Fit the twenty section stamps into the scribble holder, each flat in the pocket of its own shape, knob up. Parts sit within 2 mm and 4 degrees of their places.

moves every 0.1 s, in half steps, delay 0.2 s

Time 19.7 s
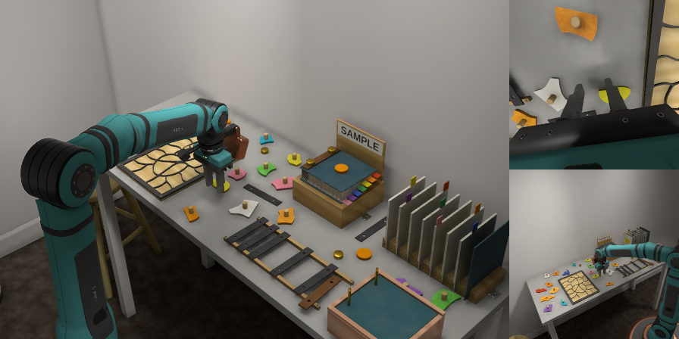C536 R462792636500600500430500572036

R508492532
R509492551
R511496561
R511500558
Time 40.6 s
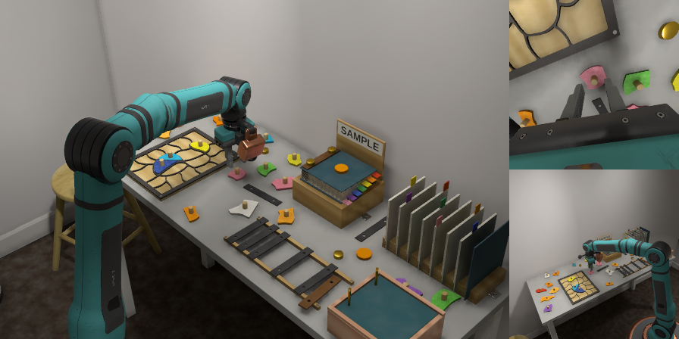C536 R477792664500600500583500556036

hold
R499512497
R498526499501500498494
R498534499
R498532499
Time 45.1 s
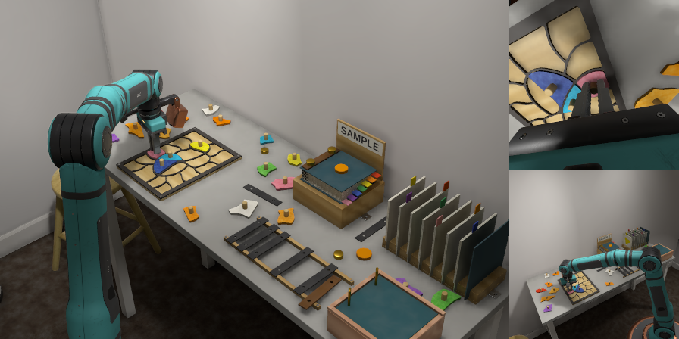C536 R413797691500600500447500585013

R499498497500500500514
hold
hold
hold
R501494498
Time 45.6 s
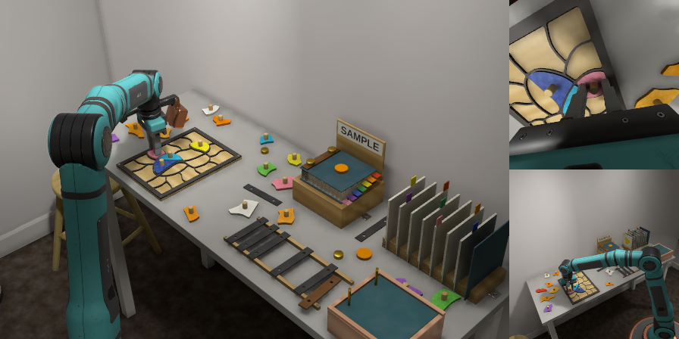C536 R413797691500600500447500585027

R500480500
R495464509
R479448538500502500500
R459444574
R439458611500504500500
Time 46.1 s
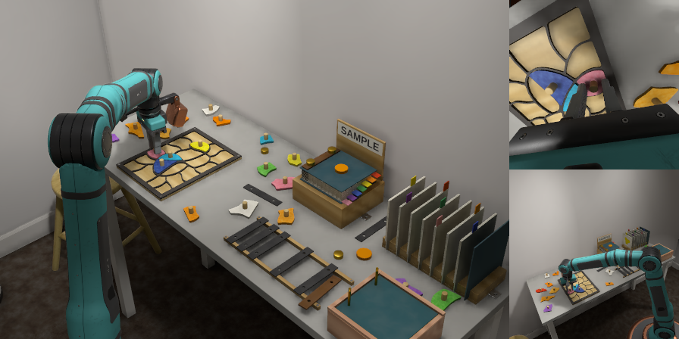C536 R412793693500600500448500585027

R427474631500504500509
R421488639500504500500
R424498636502504501500
R433506618502504501500
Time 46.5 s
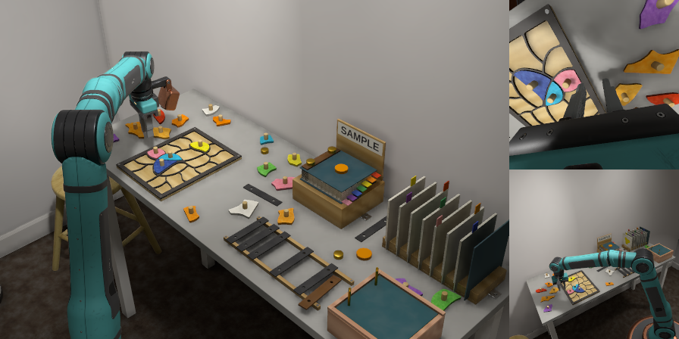C536 R404788710500600500449500586036

R446514593
R466522559
R482524529
R492518509
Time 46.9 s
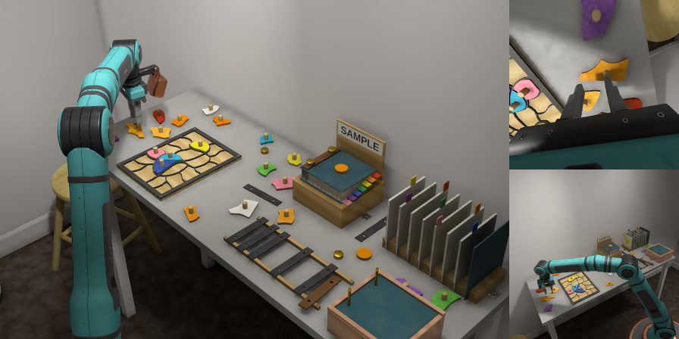C536 R393789728500600500451500587036

hold
hold
hold
hold
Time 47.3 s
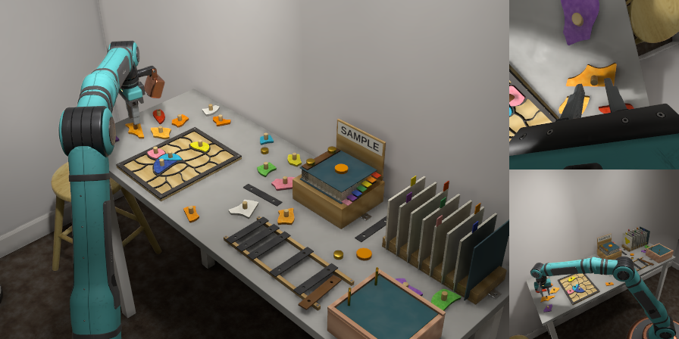C536 R392792731500600500451500587036

hold
R502510497500502500500
R502524497500502500494
R502534497
R499532497
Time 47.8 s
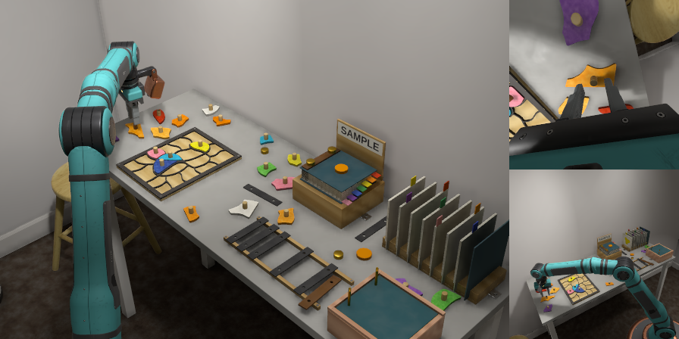C536 R392793731500600500451500587036

R499522497
R499512497500500500470
hold
R501496498
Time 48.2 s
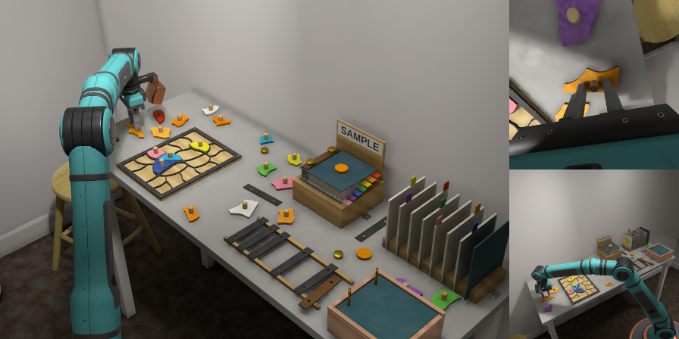C536 R392799731500600500452500588021

hold
hold
hold
hold
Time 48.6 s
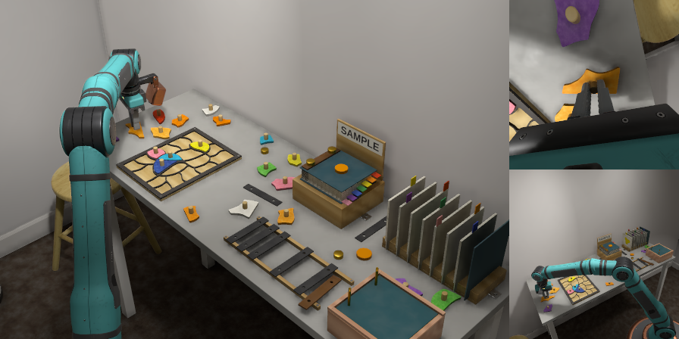C536 R392799731500600500452500588013

hold
R500480496
R508462493500498500500
R534436484500492500500
R569424474500484500500
R608434460500474500500
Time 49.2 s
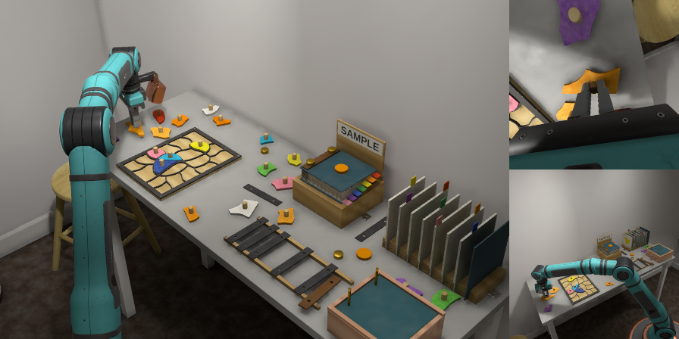C536 R394795730500600500451500587013

R638454450500466500500
R654474443500460500500
R661486441500458500500
R659494441501458498500
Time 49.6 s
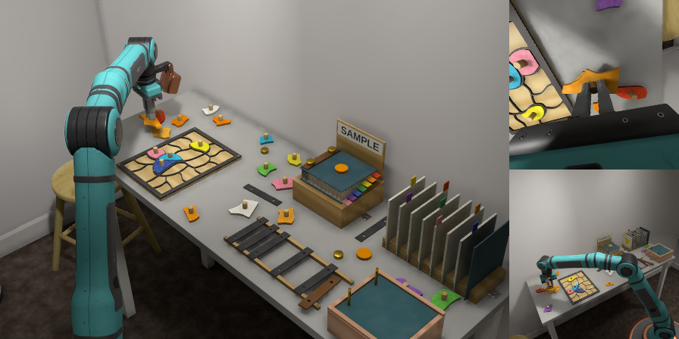C536 R413786724500600500437500578013

R649504444501460499500
R622522454501468499500
R592538466500478500500
R554546478499488498500
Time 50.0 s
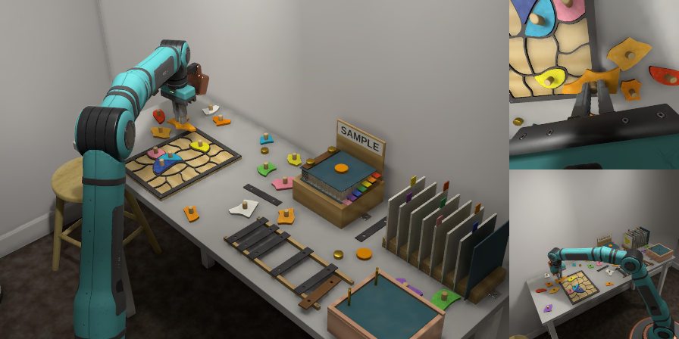C536 R437787715500600500421499562013

R526540488
R508524494
hold
hold
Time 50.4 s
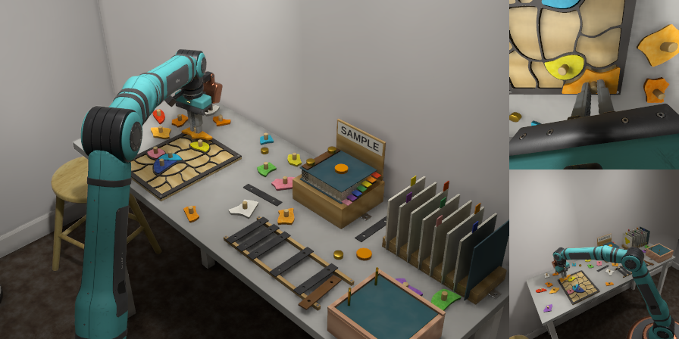C536 R444794713500600500418500557013

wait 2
R499500498
R499502498
R499506498
R500508497
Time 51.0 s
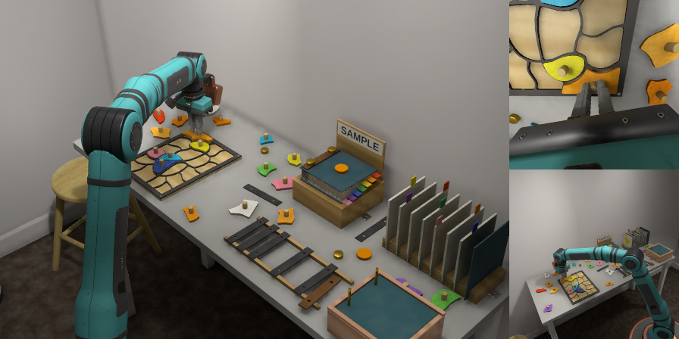C536 R444795713500600500418500557013

R500508497
R500506497
hold
hold
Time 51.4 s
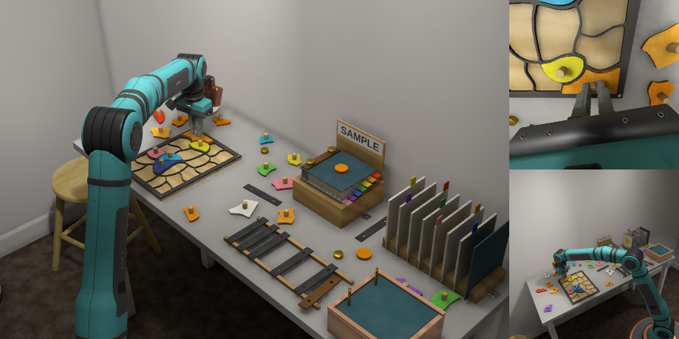C536 R444796713500600500418500557013

hold
R500498497500500500514
hold
hold
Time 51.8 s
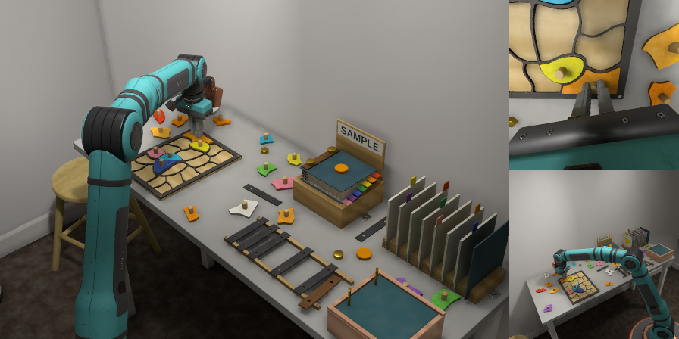C536 R444797713500600500418500557022

hold
R499496498
R499484498
R495470503
R484452523
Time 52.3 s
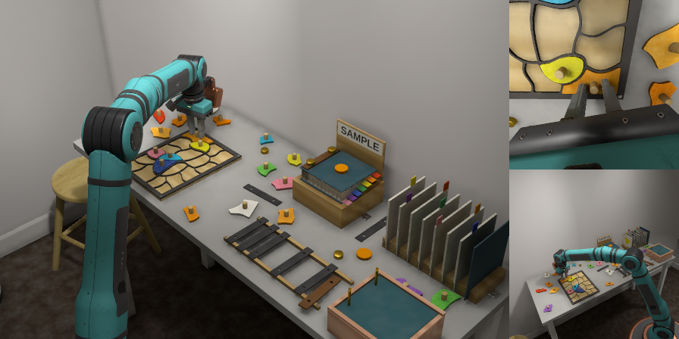C536 R444797713500600500418500557027

R470444551
R453452582
R441468605500502500509
R436486611
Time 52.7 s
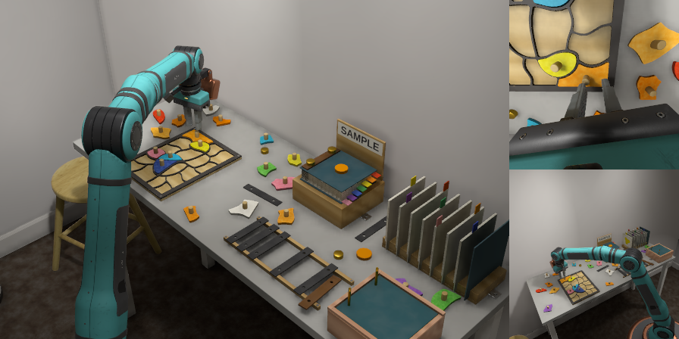C536 R440789719500600500418500557027

R440498606
R451508586501502502500
R462516564
R478520538
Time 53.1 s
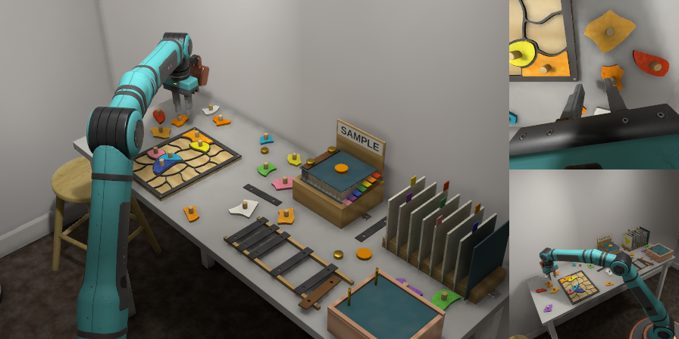C536 R431788737500600499419501558036

R487520517
R495514506
hold
hold
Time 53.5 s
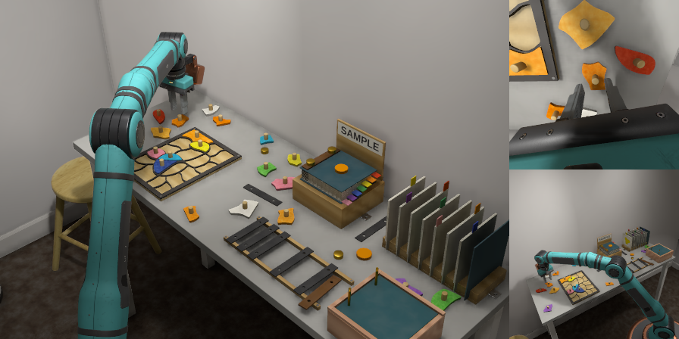C536 R428792742500600500419500559036

R500498497
hold
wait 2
R500510497
R499524498502500499494
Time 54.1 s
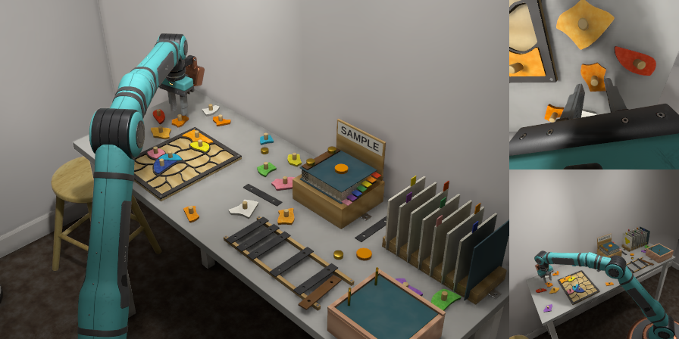C536 R428793742500600500419500559036

R499532498
R498532497
R499522496
R500512497500500500470
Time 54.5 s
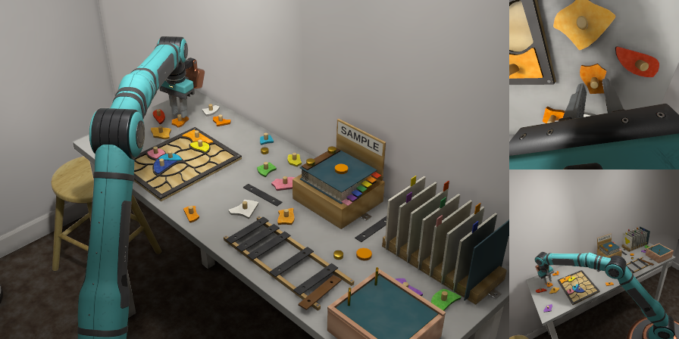C536 R427797742500600500419500559030

R500502497
R500496497
hold
hold
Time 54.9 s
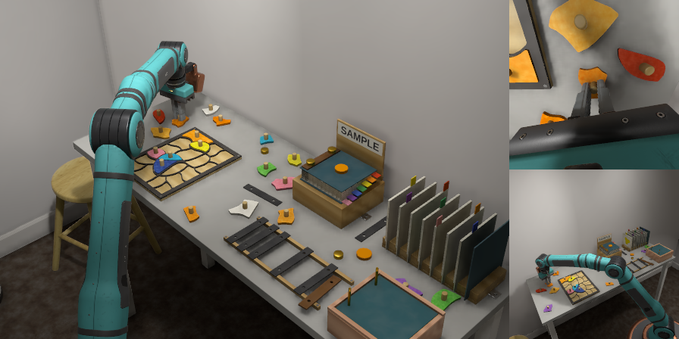C536 R428799742500600500419500559013

hold
R500482497
R500466493500498500500
R498444477500484500500
R497430458500466500500
R494436439500444500500
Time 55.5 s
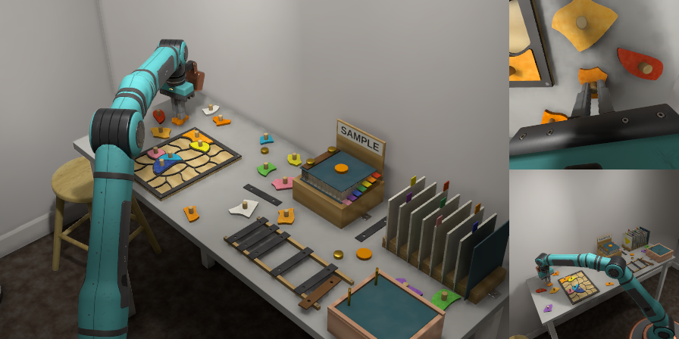C536 R428795741500600500418500557013

R493450424500426500500
R491470417500414500500
R492482411500410500500
R492488409500408500500
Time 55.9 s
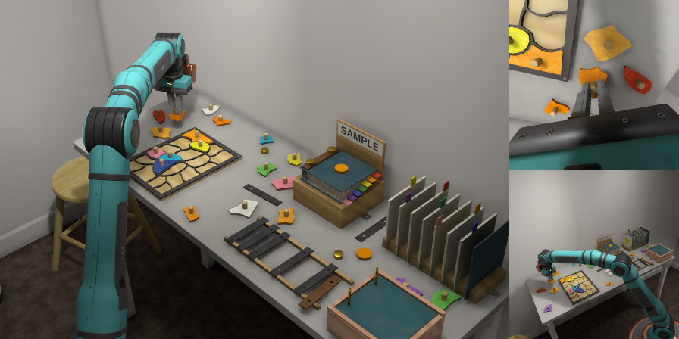C536 R427787731500600500403500524013

R491490408500408500500
R491492410500406500500
R491494410500406500500
R492500410500406500500
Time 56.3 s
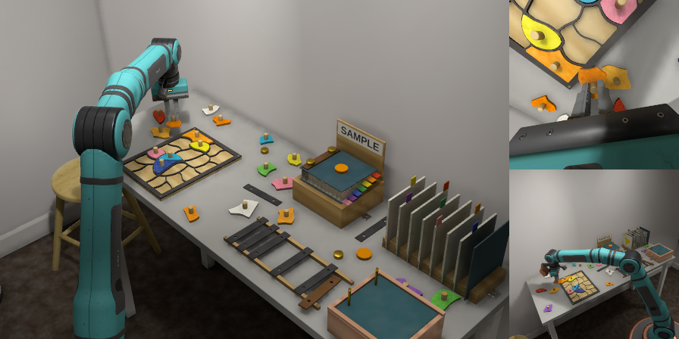C536 R425786715500600500406501467013

R492508412499410502500
R493526421499426502500
R494540437499446502500
R495544459500468500500
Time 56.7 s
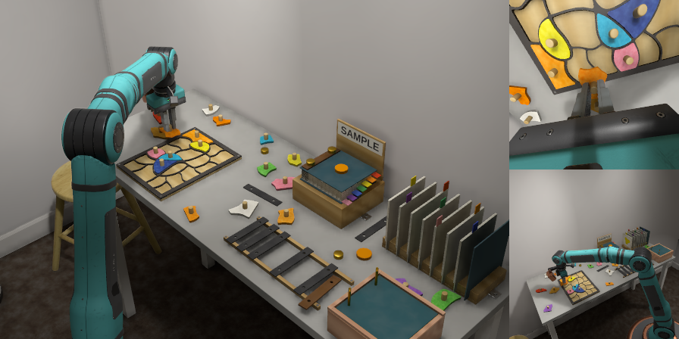C536 R424787703500600500428500430013

R497536479
R500522490
hold
hold
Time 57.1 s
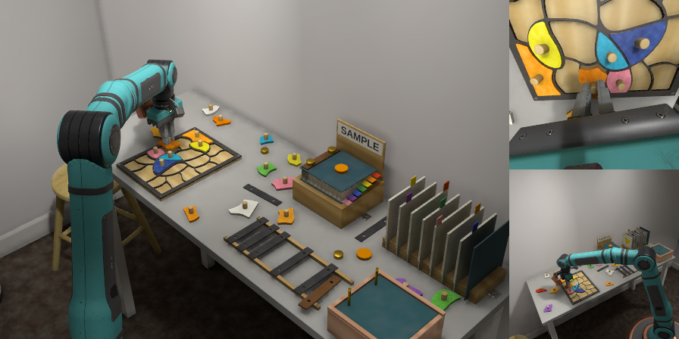C536 R423794698500600500439500421013

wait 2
R499498498
R499502498
R499506498
R499508498
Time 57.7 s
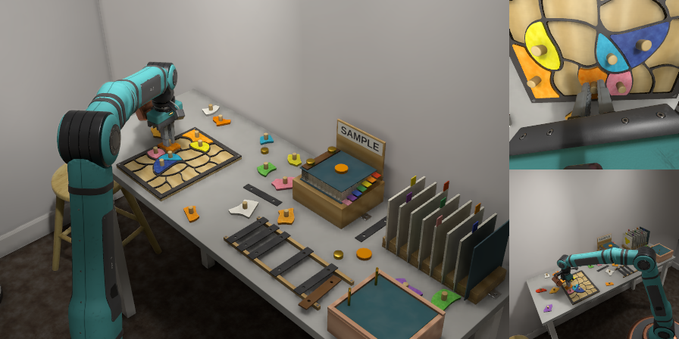C536 R423795698500600500439500421013

R499508498
R500506497
R500504497
hold
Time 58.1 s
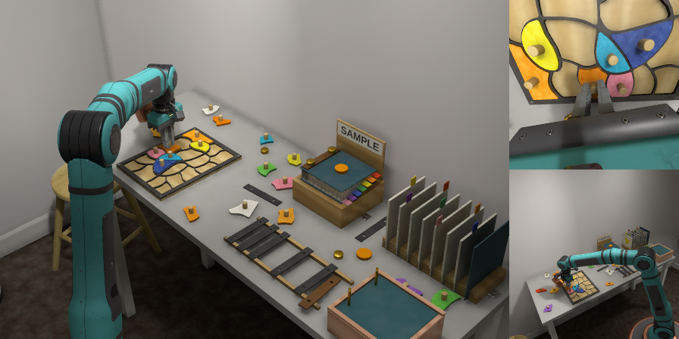C536 R423797698500600500439500421013

hold
hold
R500498497500500500514
hold
hold
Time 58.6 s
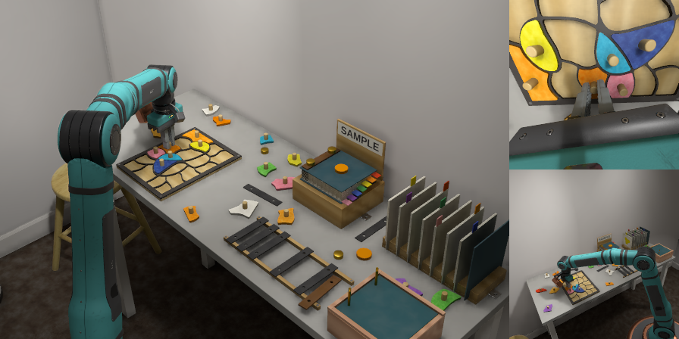C536 R423797698500600500439500421015

hold
R499488498
R498472501
R492456522
R479444554500504500500
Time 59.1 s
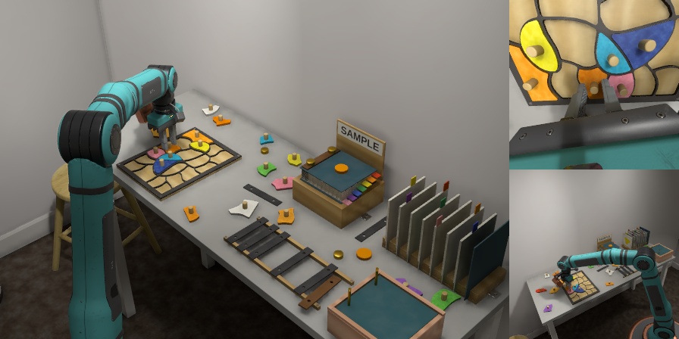C536 R423796698500600500439500421027

R466450590500506500500
R457466614500508500500
R457488616500508500509
R462506603
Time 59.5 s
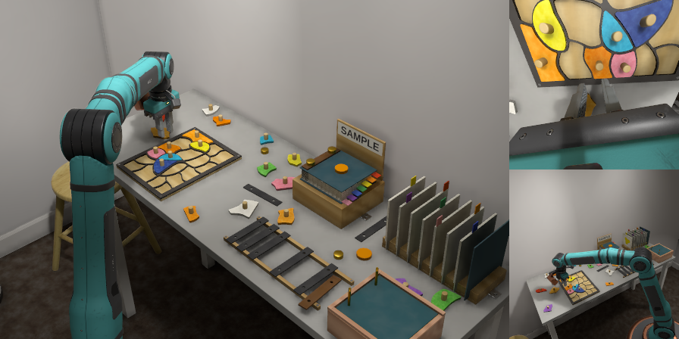C536 R419788710500600500437500422027

R472518573500504500500
R485524541
R493520516
hold
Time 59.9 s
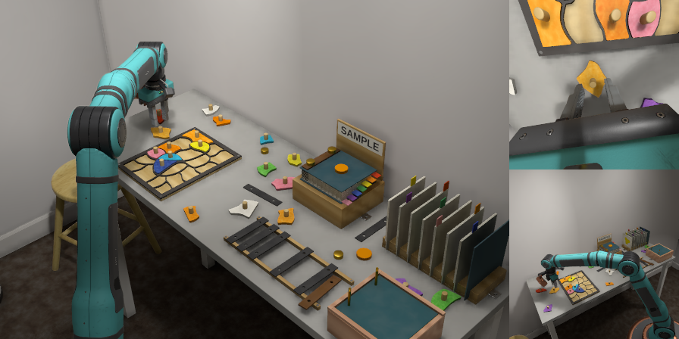C536 R414791724500600499435500424036

hold
hold
hold
R500512497
R499526498502500499494
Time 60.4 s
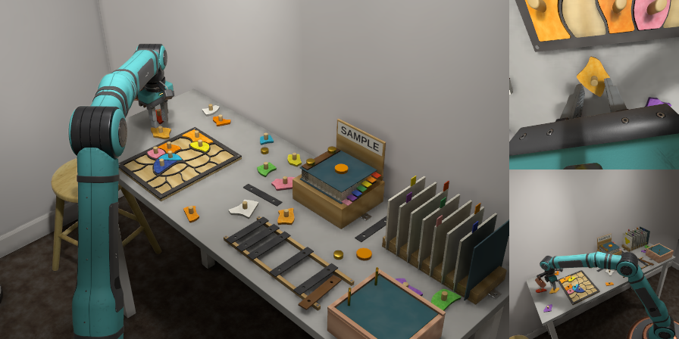C536 R413792725500600500435500424036

R499534498
R499532498
R500522497
R500512497500500500470
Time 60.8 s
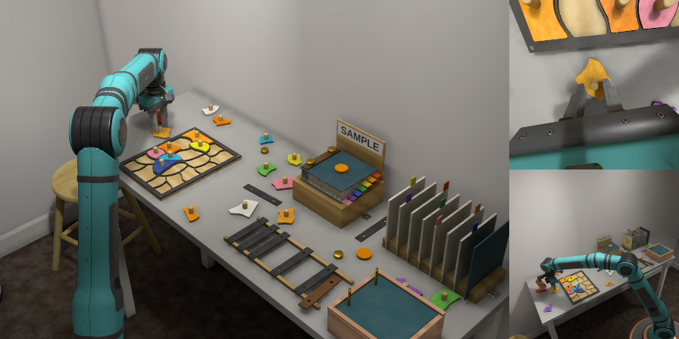C536 R413797725500600500435500424030

hold
R499498498
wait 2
R500482497
R503466495500504500500
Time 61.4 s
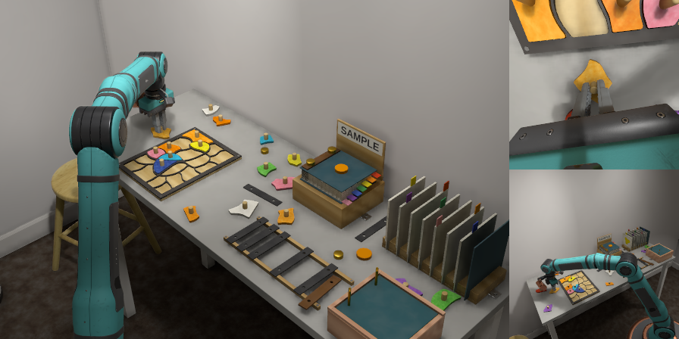C536 R413799725500600500435500424013

R510446484500518500500
R519436473501538502500
R526442463501562501500
R529454459500578500500
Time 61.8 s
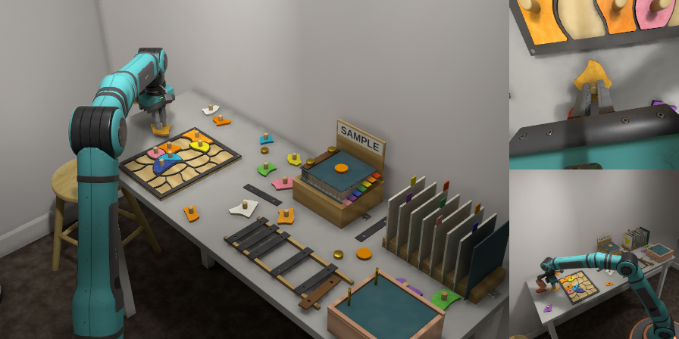C536 R415791722500600500426500433013

R531470456500588500500
R531478456500592500500
R531486453500594500500
R532490454500594500500
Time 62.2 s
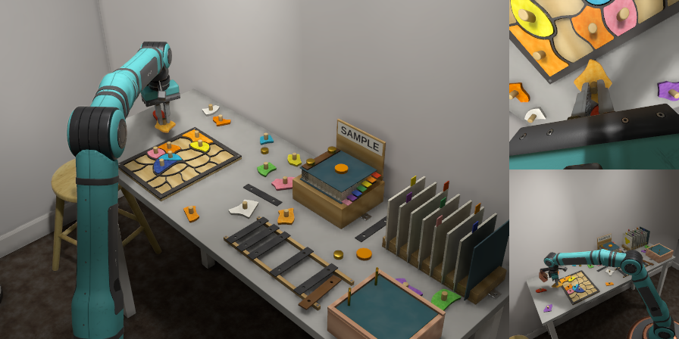C536 R419787717500600500405500469013

R534492451500596500500
R535492452500596498500
R534494451500596498500
R532494452500594500500
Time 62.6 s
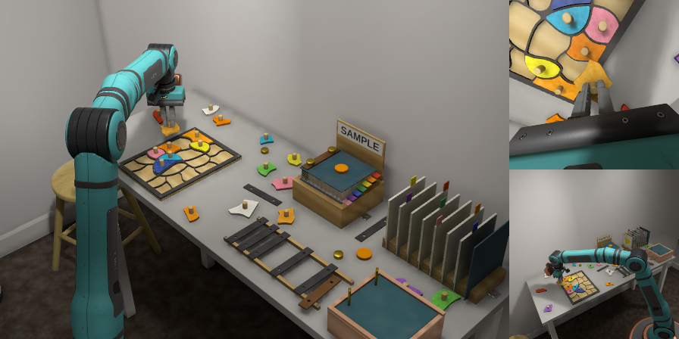C536 R425786709500600500402500522013

R534494453500594500500
R534494453500594500500
R533496453500594500500
R532500452500596500500
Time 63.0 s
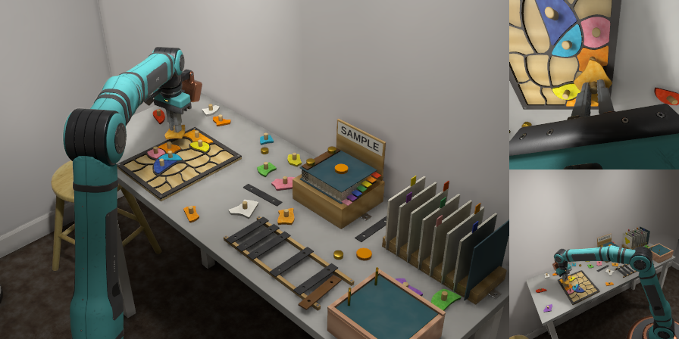C536 R431786701500600500431500573013

R532504452500596500500
R531508454500592500500
R530524458500580500500
R528538462498564499500
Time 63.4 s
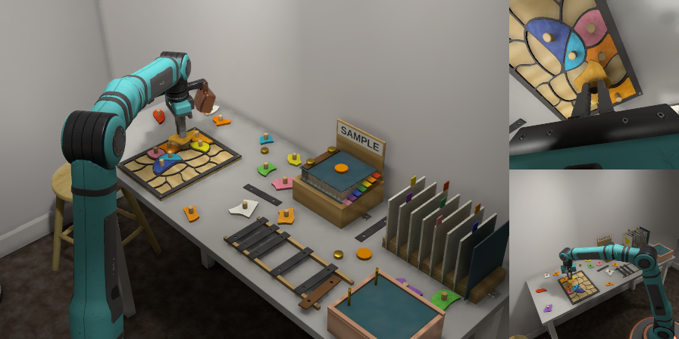C536 R435786695500600500471499596013

R519542473498542500500
R510536483
R502522492
hold
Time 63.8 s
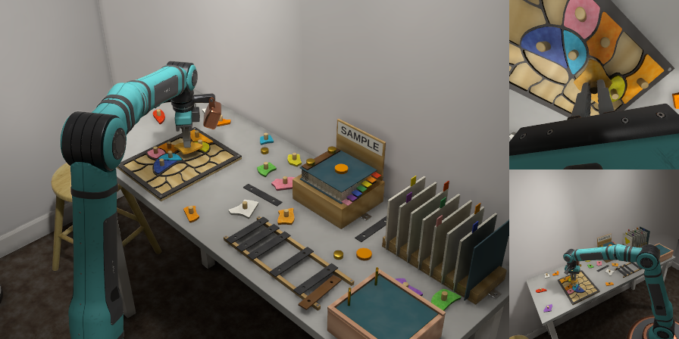C536 R439794690500600500500500600013

hold
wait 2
R500500498
R500502498
R500506498
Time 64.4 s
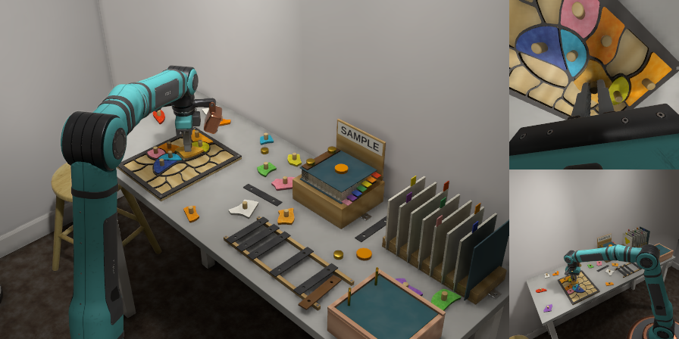C536 R439795690500600500500500600013

R500508498
R500508496
R500508496
hold
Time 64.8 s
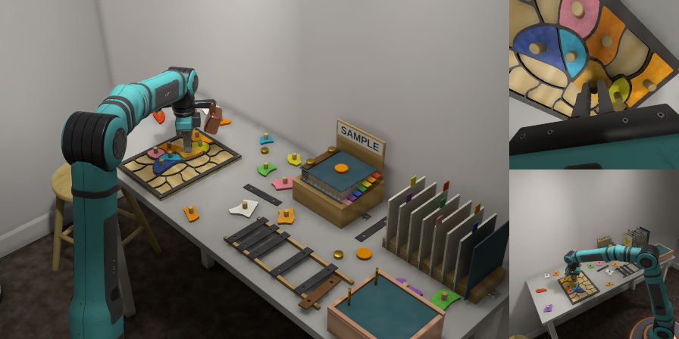C536 R439796690500600500500500600013

hold
hold
R500498498502500500514
hold
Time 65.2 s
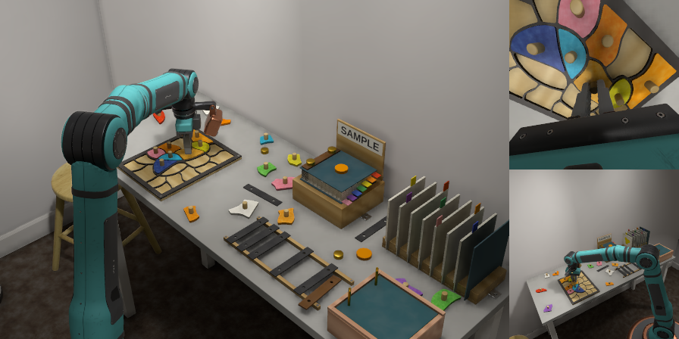C536 R439797690500600500500500600013

hold
R500496498500500500500
R500494498
R502484498
R508470494
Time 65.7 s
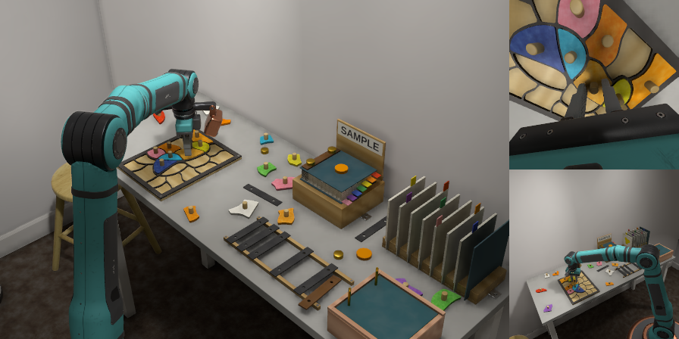C536 R439797690500600500500500600027

R532452486
R564444474
R600452464
R626470454500502500509
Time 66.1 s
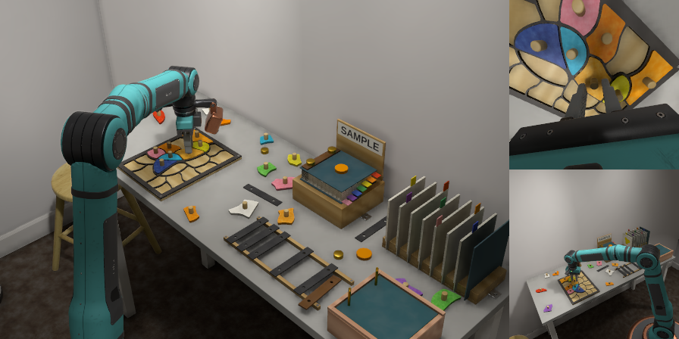C536 R443791689500600500500500600027

R640486447
R646492445
R647494445
R645496446
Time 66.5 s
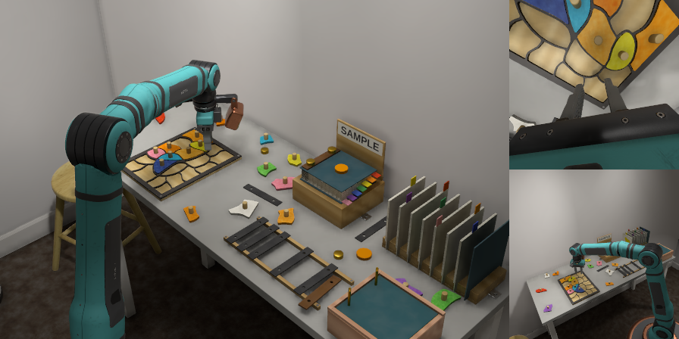C536 R464788681499600500501500600036

R641500448
R631502450
R612510457
R586516465500502498500
